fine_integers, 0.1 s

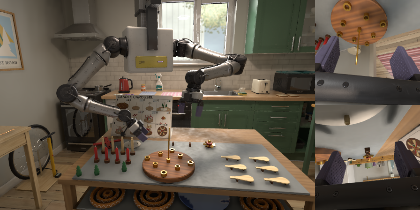R 216 -94 925, 22 63 -74, -94 33 0, 86. L 441 81 1113, 11 -20 -97, 88 47 0, 90. Base. Camera 1216 -350 1360, -92 31 -23, 33 95 -1
21554,-9424,92532,-14431,20262,5503,8618,44148,8148,111338,15090,25189,-1774,9000,0,0,0

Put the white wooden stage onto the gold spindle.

20646,-12155,94323,-14432,20267,5499,8618,44142,8109,111338,15088,25188,-1779,9000,2,5,0
